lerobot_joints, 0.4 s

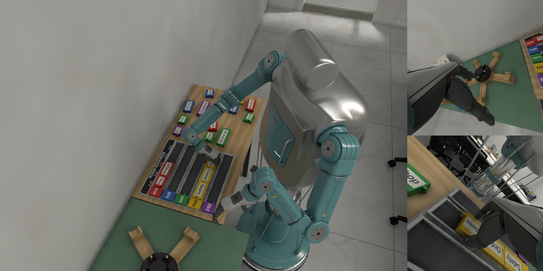R joints 30 26 -46 63 71 -92 -125, 333 -217 29, 0 1 -100, -81 59 0, 28, tips 16 17 124, 16 77 126, 7 45 62. L joints 19 25 -11 136 21 -109 27, 402 237 323, 0 0 -100, -100 0 0, 96, tips 15 12 123, 21 -106 124, 4 -106 125. Torso joints 470. Base. Camera 655 804 1450, -18 -64 -75, -96 29 -2
{"right_j1.pos": 30.0, "right_j2.pos": 26.0, "right_j3.pos": -45.9, "right_j4.pos": 63.3, "right_j5.pos": 71.4, "right_j6.pos": -91.8, "right_j7.pos": -124.9, "right_grip.pos": 30, "right_thumb_x.pos": 15.9, "right_thumb_y.pos": 17.1, "right_thumb_z.pos": 124.3, "right_index_x.pos": 15.6, "right_index_y.pos": 76.5, "right_index_z.pos": 125.7, "right_middle_x.pos": 6.5, "right_middle_y.pos": 44.6, "right_middle_z.pos": 62.4, "left_j1.pos": 19.0, "left_j2.pos": 25.5, "left_j3.pos": -10.7, "left_j4.pos": 136.1, "left_j5.pos": 20.7, "left_j6.pos": -109.2, "left_j7.pos": 26.8, "left_grip.pos": 100, "left_thumb_x.pos": 15.2, "left_thumb_y.pos": 12.0, "left_thumb_z.pos": 123.1, "left_index_x.pos": 21.2, "left_index_y.pos": -105.7, "left_index_z.pos": 124.2, "left_middle_x.pos": 4.1, "left_middle_y.pos": -106.2, "left_middle_z.pos": 125.3, "t1.pos": 469.8, "forward.pos": 0.0, "left.pos": 0.0, "turn_left.pos": 0.0}

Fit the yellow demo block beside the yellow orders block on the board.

{"right_j1.pos": 30.1, "right_j2.pos": 25.6, "right_j3.pos": -46.1, "right_j4.pos": 62.0, "right_j5.pos": 71.2, "right_j6.pos": -91.3, "right_j7.pos": -125.7, "right_grip.pos": 14, "right_thumb_x.pos": 17.0, "right_thumb_y.pos": 31.6, "right_thumb_z.pos": 121.9, "right_index_x.pos": 16.8, "right_index_y.pos": 62.2, "right_index_z.pos": 123.0, "right_middle_x.pos": 6.5, "right_middle_y.pos": 44.7, "right_middle_z.pos": 62.3, "left_j1.pos": 19.1, "left_j2.pos": 25.5, "left_j3.pos": -10.7, "left_j4.pos": 136.0, "left_j5.pos": 20.7, "left_j6.pos": -109.1, "left_j7.pos": 26.8, "left_grip.pos": 100, "left_thumb_x.pos": 15.2, "left_thumb_y.pos": 12.0, "left_thumb_z.pos": 123.1, "left_index_x.pos": 21.2, "left_index_y.pos": -105.7, "left_index_z.pos": 124.2, "left_middle_x.pos": 4.1, "left_middle_y.pos": -106.2, "left_middle_z.pos": 125.3, "t1.pos": 469.7, "forward.pos": 0.2, "left.pos": -0.1, "turn_left.pos": 0.0}
